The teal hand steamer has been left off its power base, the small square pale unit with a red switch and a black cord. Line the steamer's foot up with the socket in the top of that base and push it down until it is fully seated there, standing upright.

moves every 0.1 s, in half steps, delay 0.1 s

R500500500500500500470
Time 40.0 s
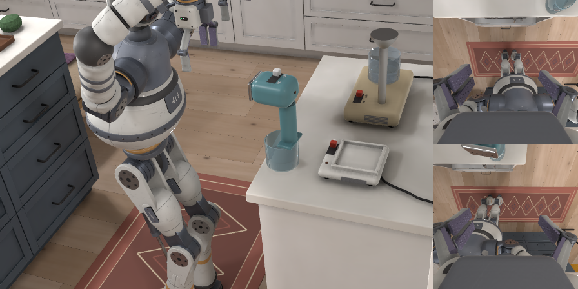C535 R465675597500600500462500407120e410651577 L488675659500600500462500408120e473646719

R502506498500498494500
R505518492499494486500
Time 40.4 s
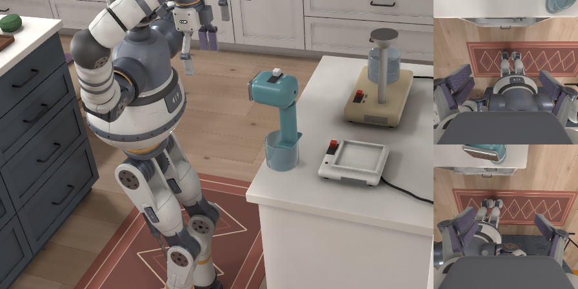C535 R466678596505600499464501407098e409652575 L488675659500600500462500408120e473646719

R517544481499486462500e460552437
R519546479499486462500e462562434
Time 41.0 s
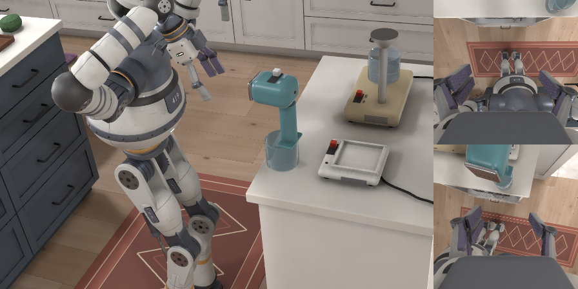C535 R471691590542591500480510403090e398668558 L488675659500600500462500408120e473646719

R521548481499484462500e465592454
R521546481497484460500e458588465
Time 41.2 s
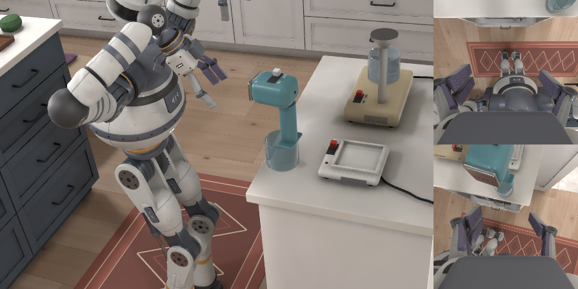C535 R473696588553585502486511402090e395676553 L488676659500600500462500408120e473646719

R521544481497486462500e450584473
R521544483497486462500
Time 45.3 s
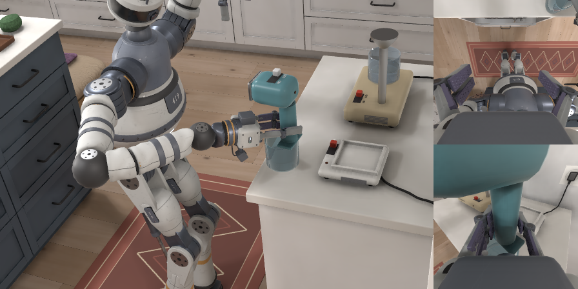C535 R517724588595514527527500404040e401712544 L488675659500600500462500408120e473646719

hold
R500484498
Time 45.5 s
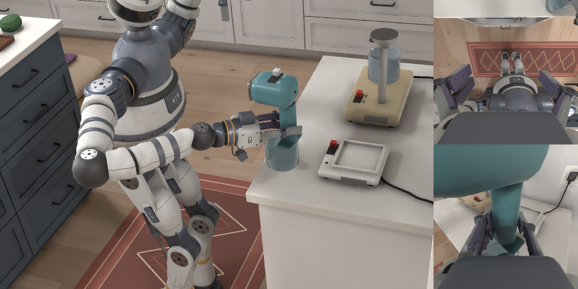C535 R517724588595514527527500404040e401712544 L488675659500600500462500408120e473646719

R502464498e498488500
R504438500
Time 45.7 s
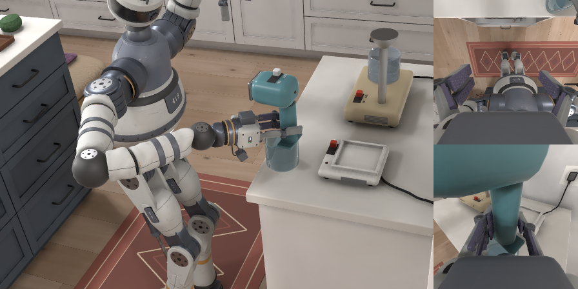C535 R517723588595514527527500404040e401711544 L488676659500600500462500408120e473646719

R506424500
R512430497
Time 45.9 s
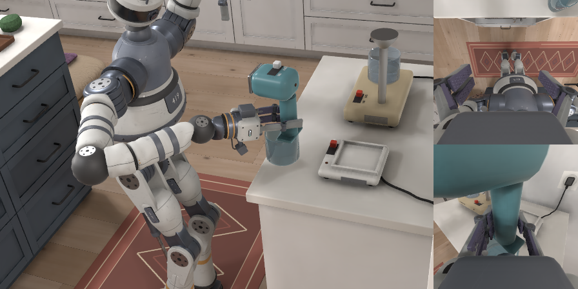C535 R518717588595514527527499404040e401709544 L488675659500600500462500408120e473646719

R516448497
R512470497
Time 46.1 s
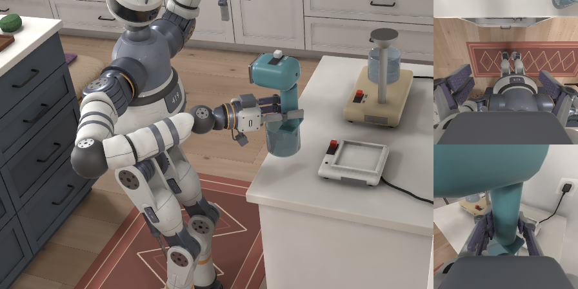C535 R519711588595514527527500404040e402705545 L488675659500600500462500408120e473646719

hold
hold
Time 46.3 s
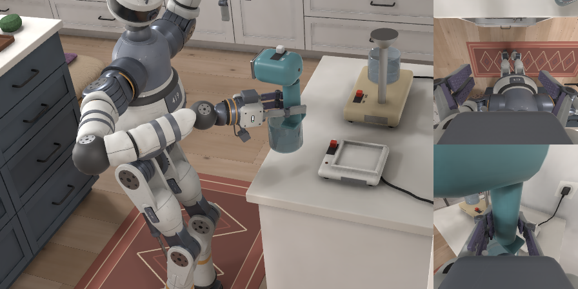C535 R520708588595514527527499404040e403703545 L488675659500600500462500408120e473646719

R500498500502500500500
hold
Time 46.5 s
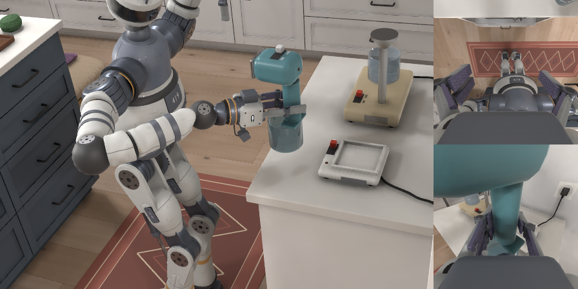C535 R520708587595514527527499404040e403703545 L488675659500600500462500408120e473646719

hold
R516498497
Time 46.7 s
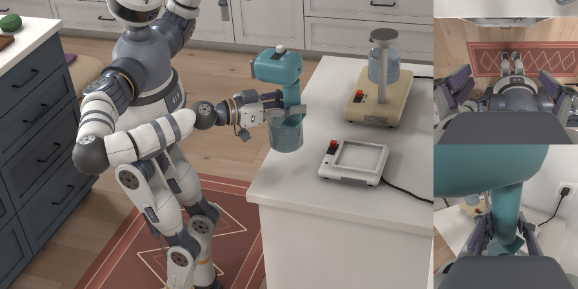C535 R520708587595513527527500404040e403703545 L488675659500600500462500408120e473646719

R536498494500498502500
R561498488500494502500
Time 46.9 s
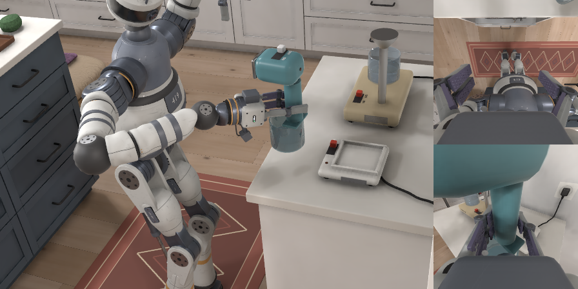C535 R522708587595514527527500404040e404703545 L488675659500600500462500408120e473646719

R579496485502492502500
R593496480502492500500
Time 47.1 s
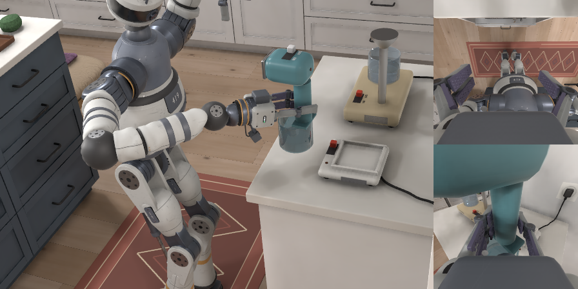C535 R529708586594514530530500405040e409700546 L488675659500600500462500408120e473646719

R599498475500494500500
R602498473498494500500e600434557
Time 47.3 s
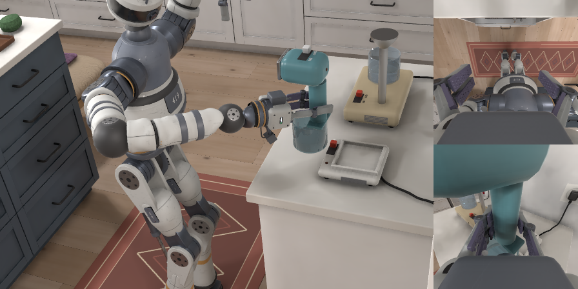C535 R538708584593513533533501406040e416695549 L488675659500600500462500408120e473646719

R598500471498496502500e602454563
R591504476498496502500
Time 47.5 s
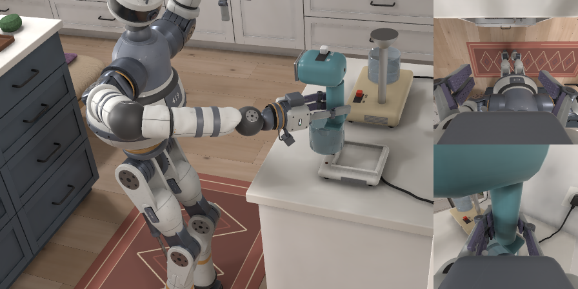C535 R548708582592513536536501407040e426688554 L488675659500600500462500408120e473646719

R579506481500496500500
R561510486
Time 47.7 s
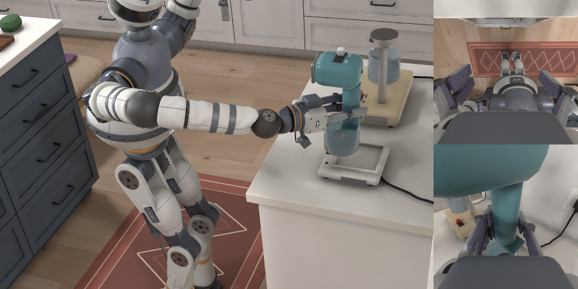C535 R558709579591514538538501408040e440686563 L488675659500600500462500408120e473646719

R543514489500500500500
R526516492
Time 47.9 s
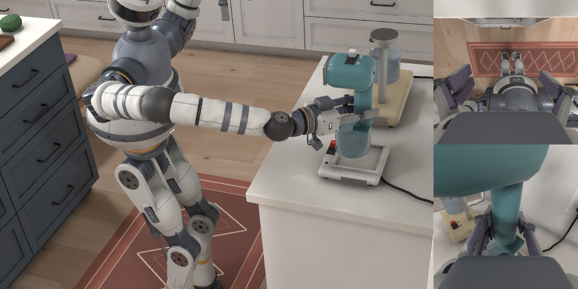C535 R562711579591514539539501408040e443687565 L488675659500600500462500408120e473646719

R514514495
R504508498
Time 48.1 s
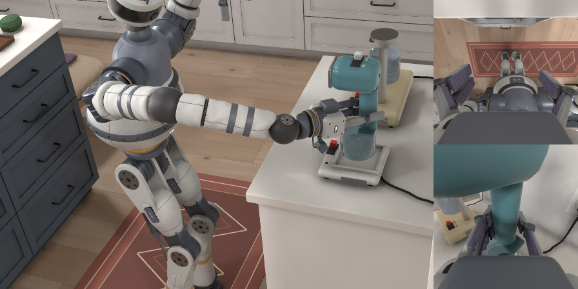C535 R564712578591514538539500408040e446689568 L488675659500600500462500408120e473646719

hold
R498498498500500502500
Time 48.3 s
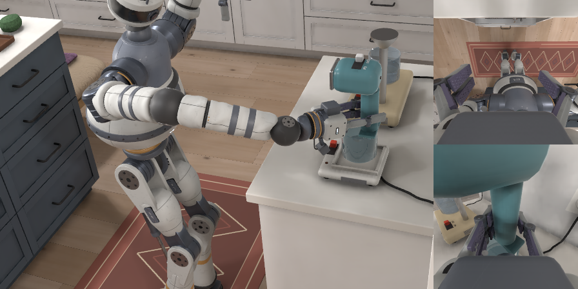C535 R565713578591514538538500408040e447690568 L488675659500600500462500408120e473646719

hold
R500498500
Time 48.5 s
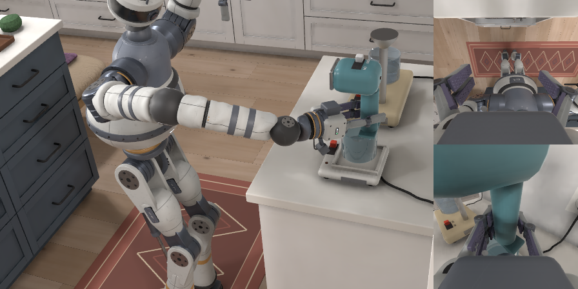C535 R565713578591514538539500408040e447690568 L488675659500600500462500408120e473646719

hold
R500500500
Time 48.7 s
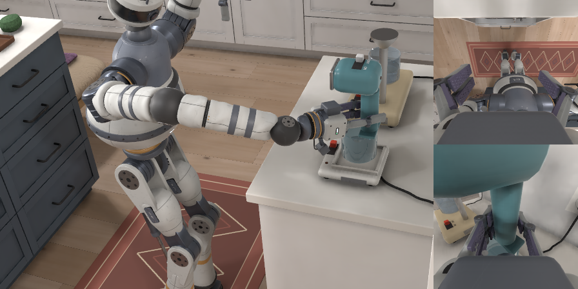C535 R565713578591514538539500408040e447690568 L488675659500600500462500408120e473646719

R498504500
R498508500
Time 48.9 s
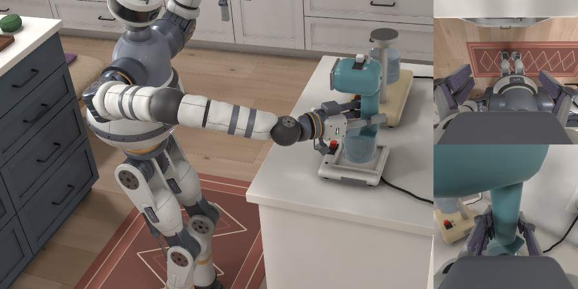C535 R565713578591514538538500408040e447690568 L488675659500600500462500408120e473646719

R498510500
R500510500
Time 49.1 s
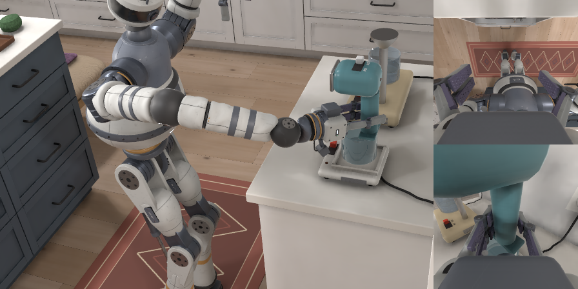C535 R565714578591514538539500408040e447690568 L488676659500600500462500408120e473646719

R500510500
R498510500
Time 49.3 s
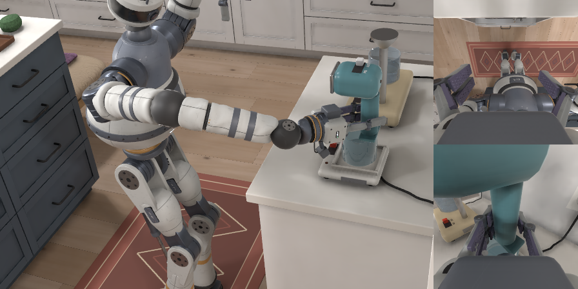C535 R565716577591514538539500408040e448691568 L488675659500600500462500408120e473646719

R498510500
R498512500
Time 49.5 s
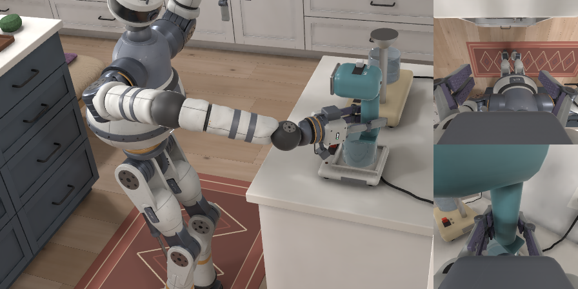C535 R565716578591514538539500408040e448692568 L488675659500600500462500408120e473646719

R500518500
R500522500
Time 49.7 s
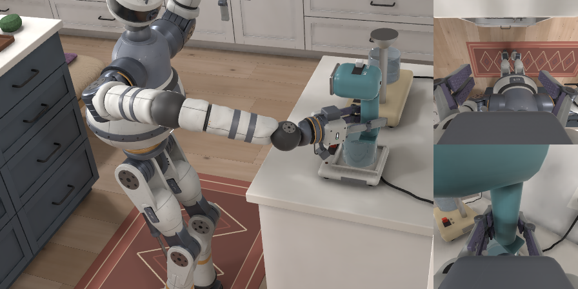C535 R565716578591514538539500408040e448692568 L488675659500600500462500408120e473646719

R500498498
hold
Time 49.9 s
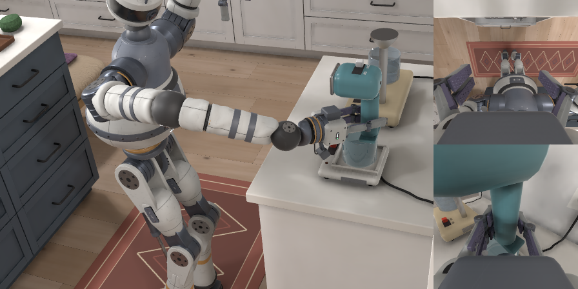C535 R565716578591514538539500408040e448692568 L488676659500600500462500408120e473646719

hold
R498498500
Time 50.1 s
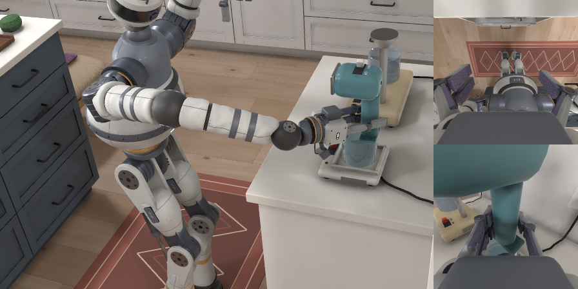C535 R565716577591514538538501408040e448692568 L488676659500600500462500408120e473646718

hold
hold
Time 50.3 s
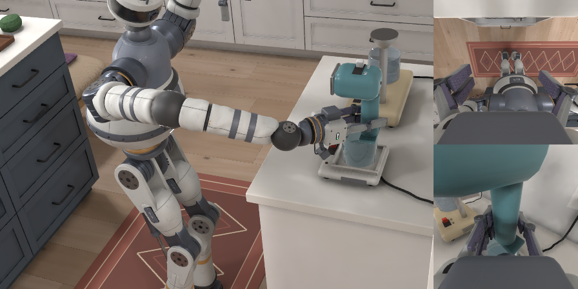C535 R565716578591514538539500408040e448692568 L488676659500600500462500408120e473646719

R500498500
hold
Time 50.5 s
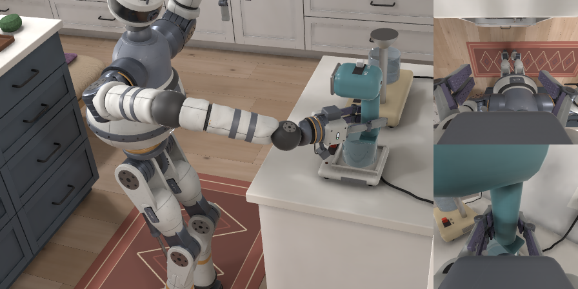C535 R565716578591514538539500408040e448691568 L488676659500600500462500408120e473646719

hold
hold
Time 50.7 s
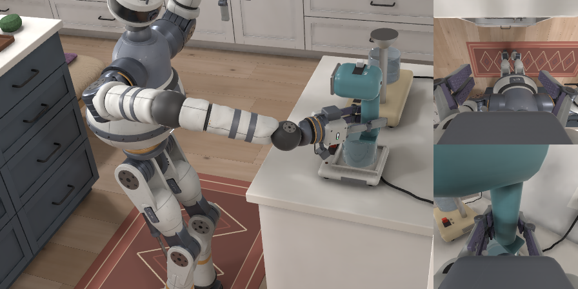C535 R565716577591514538539500408040e448692568 L488675659500600500462500408120e473646719

hold
hold
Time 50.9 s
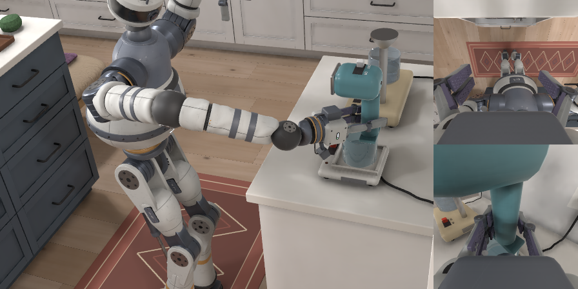C535 R565716578591514538539500408040e448691568 L488675659500600500462500408120e473646719

hold
hold
